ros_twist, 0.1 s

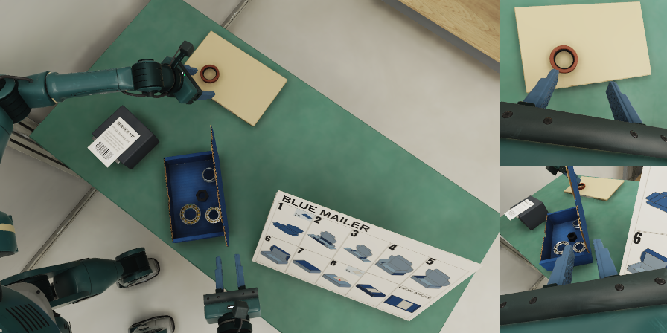R 462 50 161, 16 89 -42, 99 -17 0, 30. L 523 510 85, 52 16 -84, 30 -95 1, 72. Base. Camera 512 52 1058, 7 21 -98, 95 -30 0

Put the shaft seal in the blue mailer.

right_twist: {linear: {x: 0.000, y: 0.000, z: 0.000}, angular: {x: 0.00, y: 0.00, z: 0.00}}
right_gripper: {position: 0.030}
left_twist: {linear: {x: 0.050, y: 0.114, z: -0.001}, angular: {x: 0.04, y: -0.05, z: 0.25}}
left_gripper: {position: 0.072}
cmd_vel: {linear: {x: 0.000, y: 0.000}, angular: {z: 0.00}}
